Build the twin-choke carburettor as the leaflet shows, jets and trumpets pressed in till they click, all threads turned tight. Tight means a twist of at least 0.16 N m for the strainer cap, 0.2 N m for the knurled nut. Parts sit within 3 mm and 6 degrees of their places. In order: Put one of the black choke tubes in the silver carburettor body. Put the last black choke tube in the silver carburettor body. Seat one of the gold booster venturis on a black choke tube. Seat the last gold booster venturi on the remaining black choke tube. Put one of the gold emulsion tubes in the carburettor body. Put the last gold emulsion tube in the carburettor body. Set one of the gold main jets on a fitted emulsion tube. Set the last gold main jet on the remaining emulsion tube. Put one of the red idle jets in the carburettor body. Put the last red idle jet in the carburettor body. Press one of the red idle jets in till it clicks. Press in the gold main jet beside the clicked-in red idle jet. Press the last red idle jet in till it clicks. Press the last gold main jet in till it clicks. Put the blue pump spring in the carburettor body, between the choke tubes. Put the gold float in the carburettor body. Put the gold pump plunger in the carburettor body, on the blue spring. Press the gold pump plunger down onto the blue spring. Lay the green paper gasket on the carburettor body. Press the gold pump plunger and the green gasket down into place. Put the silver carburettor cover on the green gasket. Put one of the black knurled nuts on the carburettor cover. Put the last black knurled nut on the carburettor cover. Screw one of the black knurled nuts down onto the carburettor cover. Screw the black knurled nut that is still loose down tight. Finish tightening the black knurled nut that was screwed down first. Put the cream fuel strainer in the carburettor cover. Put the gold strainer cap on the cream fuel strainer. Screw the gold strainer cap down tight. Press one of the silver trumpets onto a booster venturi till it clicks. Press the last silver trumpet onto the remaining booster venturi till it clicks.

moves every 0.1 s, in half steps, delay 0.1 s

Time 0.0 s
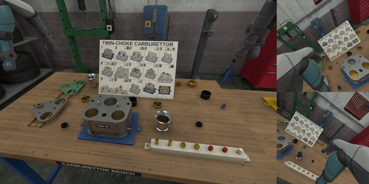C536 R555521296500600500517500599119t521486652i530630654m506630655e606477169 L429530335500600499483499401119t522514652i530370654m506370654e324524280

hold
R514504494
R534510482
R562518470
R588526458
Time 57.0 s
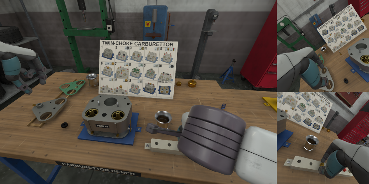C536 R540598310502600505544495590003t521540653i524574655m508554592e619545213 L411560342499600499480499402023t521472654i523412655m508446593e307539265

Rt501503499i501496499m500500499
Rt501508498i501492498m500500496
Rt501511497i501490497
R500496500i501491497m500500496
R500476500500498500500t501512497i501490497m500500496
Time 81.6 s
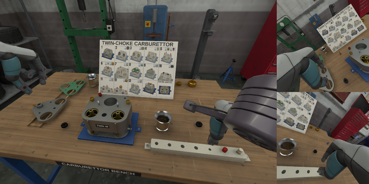C536 R562586307503600505556494582010t521537653i524580655m509554593e623541199 L411560342500600499480499402023t521472654i523412655m508446593e307538265

R548530476501512499500
R522518490
R507508498499502499500
R499500501
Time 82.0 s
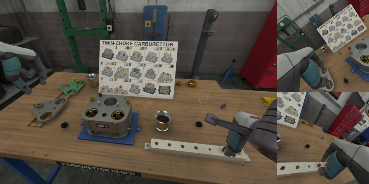C536 R572591303504600506562493578010t521537653i524580655m509554593e625543187 L411560342499600499480499402023t521472654i523412655m508446593e307538265

hold
hold
hold
R506512508500502500500
R512524516
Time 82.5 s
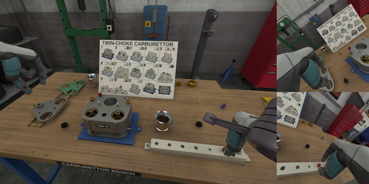C536 R572591303504600505562493578010t521537653i524580655m509554593e625543188 L411560342499600499480499402023t521472654i523412655m508446593e307537265

R509532514e501502501
R503532505501500501500t500501500i500497500e500498500
R500522500t500504500i500494500e501502496
R501510499i500494500
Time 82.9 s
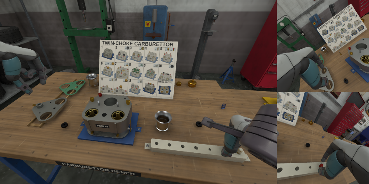C536 R573598305504600505563494577009t521537653i524579655m509554593e624543189 L411560342499600499480499402023t521472654i523412655m508446593e307538265

R500502500500500500500t500504500i501493499
R500504500t500504500i501493500
R500502500
Rt500501499i500498499
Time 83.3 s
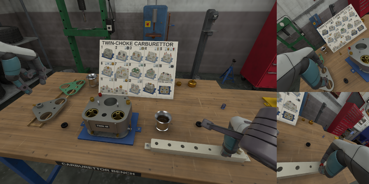C536 R573598305504600505563494577001t521541653i524572656m509554593e624544189 L411560342499600499480499402023t521472654i523412655m508446593e307538265

R500504500t501505498i501495497m500500498
Rt501509497i502490496m500499496
Rt502511497i502490496
Rm500500496
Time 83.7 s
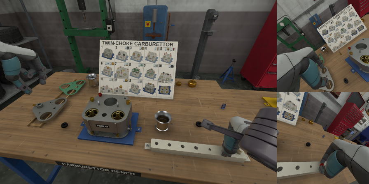C536 R573598305504600505563494577000t521542652i525570654m509554590e624544189 L411560342499600499480499402023t521472654i523412655m508446593e307538265

R500498500m500500496
R500478500m500500496
R500456500m500500496
R497440503500498500500
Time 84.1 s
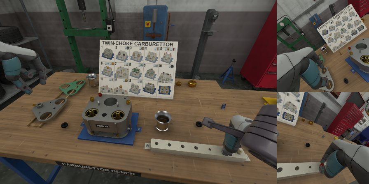C536 R573595305504600505563494577000t521542652i525570654m509554586e625544189 L411560342499600499480499402023t521472654i523412655m508446593e307538265

R490438505m500500496
R467446519500496500500e492484542
R442458534500496500500m500500497e486480570
R418466547499496499500m500501498e479478596
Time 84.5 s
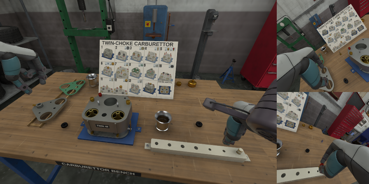C536 R569584308503600506561494579000t521542652i525570654m509554581e624541192 L411560342499600499480499402023t521472654i523412655m508446593e307538265

R403468555499494499500e467480615
R396472557500494500500m500502498e460480617
R396470557500494500500e455484613 Le499508501
R397468558500494500500e448478612
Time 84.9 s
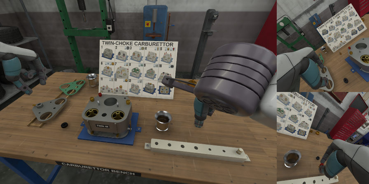C536 R548576319503600505559494581000t521542652i525570654m509555579e618537215 L411560343499600499480499402023t521472654i523412655m508446593e307537265

R398474557500494500500e441478608
R396466560501494501500e434474604
R396470557500494500500e429476600
R396472557500494500500e426478595
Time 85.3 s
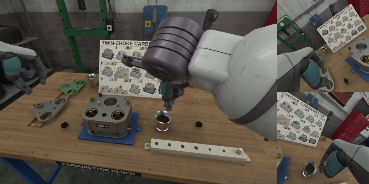C536 R526570332503600505555494583000t521542652i525570654m509556579e606532238 L411560342499600499480499402023t521472654i523412655m508446593e307538265

R396472557501494501500e426480586
R397476555501494501500e422484581
R398474557e419480575
R405480552501496499500e422482567
